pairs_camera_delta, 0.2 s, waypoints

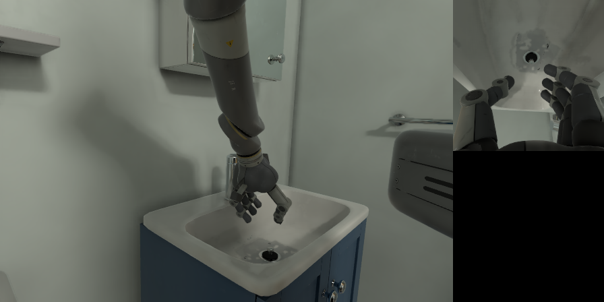R 103 167 724, 25 83 50, -79 -12 60, 56, tips 0 -41 176, 30 38 178, 0 39 178, -30 39 178. Camera 1132, 4 -99 -15

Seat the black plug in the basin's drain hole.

position x=-5 y=-19 z=-15 rotation rx=-0.2 ry=+0.2 rz=-0.3 grip=+1 thumb thumb_x=+0 thumb_y=+0 thumb_z=+0 index index_x=+0 index_y=+0 index_z=+0 middle middle_x=+0 middle_y=+0 middle_z=+0 ring ring_x=+0 ring_y=+0 ring_z=+0
